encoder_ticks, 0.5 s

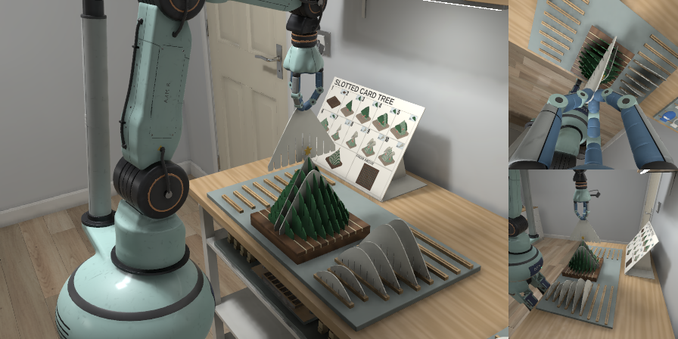R joints -9 0 98 2 73 98, 402 79 366, 0 7 -100, 0 -100 -7, 0, tips 0 -9 147, 6 5 146, -6 5 145. Torso joints 268. Base. Camera -313 -957 797, 43 79 -43, 86 -50 -5
1941,2049,3164,2076,2877,3168,0,0,-9,147,6,5,146,-6,5,145,268,0,0,2048

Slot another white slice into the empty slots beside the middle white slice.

1947,2061,3226,2078,2804,3163,0,0,0,142,-3,-3,140,2,-1,140,268,0,0,2048
